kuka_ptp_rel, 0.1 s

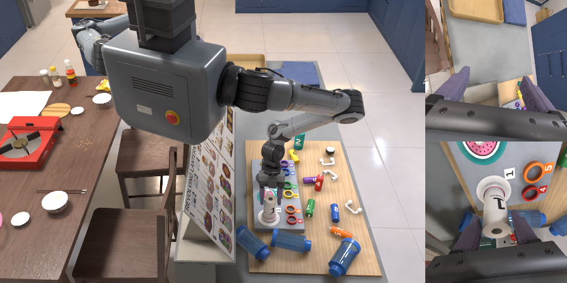R joints 64 48 -126 114 -60 -24 -49, 161 -296 140, -32 -13 -94, 40 -92 0, 56. L joints 70 58 -69 102 -55 -14 -46, 614 247 458, 55 -33 -76, 5 -90 43, 94. Torso joints 667. Base. Camera -820 -551 1304, 68 34 -65, 43 -90 -2

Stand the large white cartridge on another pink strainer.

R: GRIP(56.0)
